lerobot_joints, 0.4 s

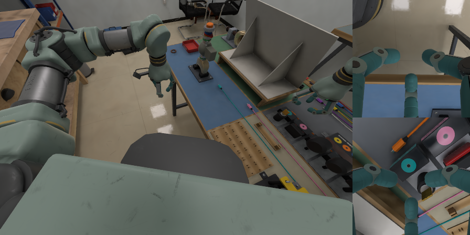R joints 82 70 -75 92 -139 119 22, 478 -500 101, 5 -10 -99, -74 66 -10, 37, tips 0 -27 132, 23 13 133, -23 13 133. L joints 90 33 -87 107 -127 114 96, 474 131 102, 0 0 -100, 50 87 0, 33, tips 0 24 146, 21 -12 146, -22 -13 147. Torso joints 295. Base. Camera 93 8 515, 51 8 -86, 14 -99 0
{"right_j1.pos": 81.5, "right_j2.pos": 69.6, "right_j3.pos": -74.7, "right_j4.pos": 91.7, "right_j5.pos": -139.5, "right_j6.pos": 119.0, "right_j7.pos": 22.5, "right_grip.pos": 26, "right_thumb_x.pos": 0.0, "right_thumb_y.pos": -26.5, "right_thumb_z.pos": 132.5, "right_index_x.pos": 22.8, "right_index_y.pos": 13.3, "right_index_z.pos": 132.7, "right_middle_x.pos": -22.7, "right_middle_y.pos": 13.3, "right_middle_z.pos": 133.1, "left_j1.pos": 90.3, "left_j2.pos": 32.8, "left_j3.pos": -86.6, "left_j4.pos": 106.5, "left_j5.pos": -126.7, "left_j6.pos": 114.3, "left_j7.pos": 96.2, "left_grip.pos": 23, "left_thumb_x.pos": 0.0, "left_thumb_y.pos": 24.1, "left_thumb_z.pos": 146.2, "left_index_x.pos": 21.5, "left_index_y.pos": -12.2, "left_index_z.pos": 146.4, "left_middle_x.pos": -21.6, "left_middle_y.pos": -12.6, "left_middle_z.pos": 146.7, "t1.pos": 295.4, "forward.pos": 0.0, "left.pos": 0.0, "turn_left.pos": 0.0}

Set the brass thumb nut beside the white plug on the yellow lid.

{"right_j1.pos": 78.0, "right_j2.pos": 64.5, "right_j3.pos": -72.7, "right_j4.pos": 62.9, "right_j5.pos": -139.6, "right_j6.pos": 107.2, "right_j7.pos": 19.1, "right_grip.pos": 26, "right_thumb_x.pos": 0.0, "right_thumb_y.pos": -25.6, "right_thumb_z.pos": 132.5, "right_index_x.pos": 22.9, "right_index_y.pos": 12.8, "right_index_z.pos": 132.6, "right_middle_x.pos": -22.7, "right_middle_y.pos": 13.5, "right_middle_z.pos": 133.0, "left_j1.pos": 90.3, "left_j2.pos": 32.9, "left_j3.pos": -86.6, "left_j4.pos": 106.5, "left_j5.pos": -126.7, "left_j6.pos": 114.3, "left_j7.pos": 96.2, "left_grip.pos": 23, "left_thumb_x.pos": 0.0, "left_thumb_y.pos": 23.9, "left_thumb_z.pos": 146.0, "left_index_x.pos": 21.3, "left_index_y.pos": -12.0, "left_index_z.pos": 146.3, "left_middle_x.pos": -21.1, "left_middle_y.pos": -13.0, "left_middle_z.pos": 146.6, "t1.pos": 295.4, "forward.pos": 0.0, "left.pos": 0.0, "turn_left.pos": 0.0}
